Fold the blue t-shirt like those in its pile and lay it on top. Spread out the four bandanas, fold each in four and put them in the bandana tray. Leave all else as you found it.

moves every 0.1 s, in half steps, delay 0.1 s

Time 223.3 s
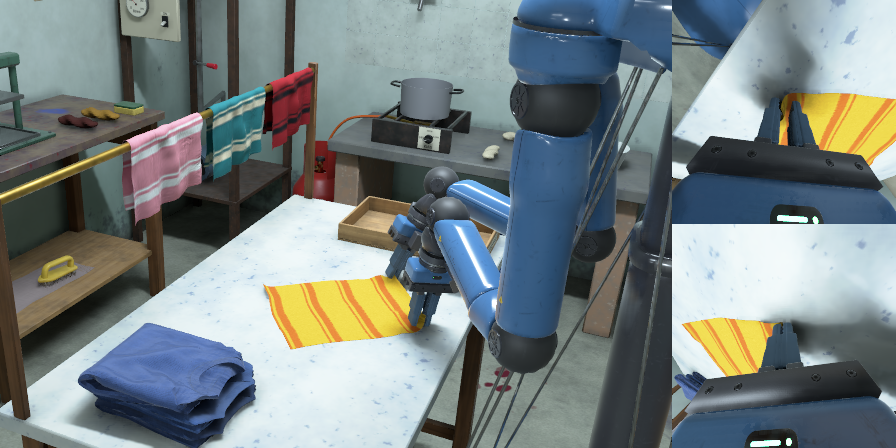C523 R539687619460591491589541520009e633646589 L550687570486599506403488477016e578647492

hold
R500498500500500500510 L500500500500500500510
R503498501499500498500 L502500499501502497500
R504498500500500496500 L504498500
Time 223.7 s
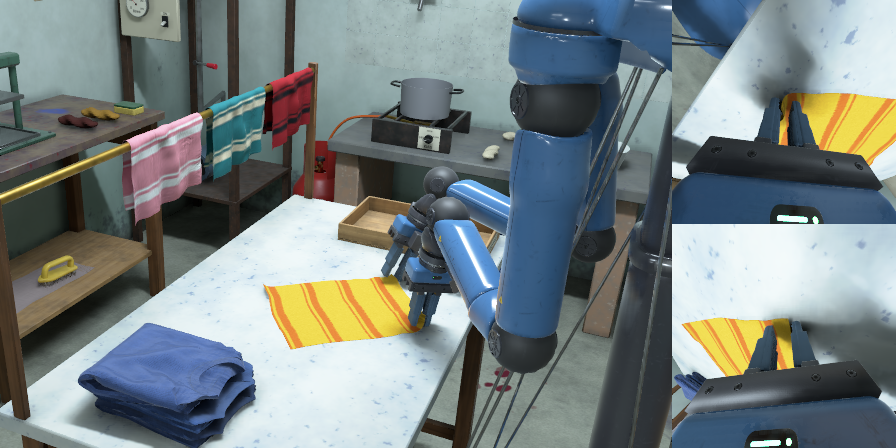C523 R539687619461592491589540520024e633646589 L550687570487599506403489477016e578647492

R507498501501500493500 L507498501502500495500
R510498503501500493500 L510500503503500490500
R517498504503500490500 L517500504503500486500
R523498504504500488503 L524500505502502484500
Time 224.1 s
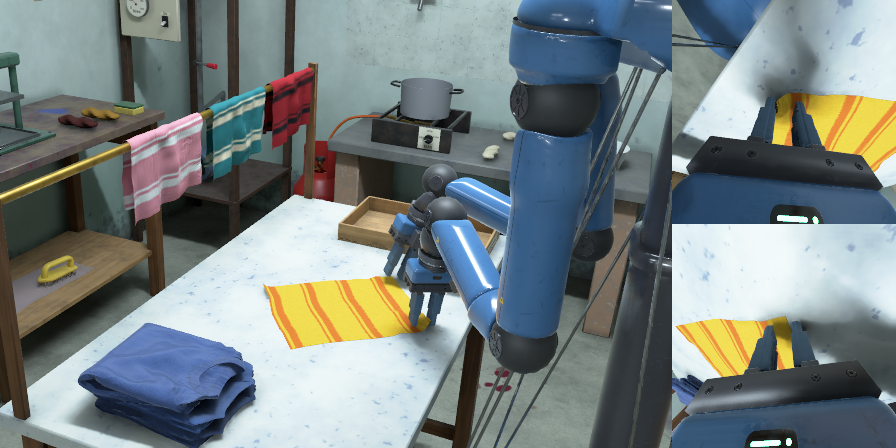C523 R541687619465593492591536520024e632646589 L552687571493599507403494477026e578647492

R524498505503500486500 L526498507504502483500
R524496505503500486504 L528496506505502485500
R519488503503500490500 L523486504503500490500
R512478502 L514474503
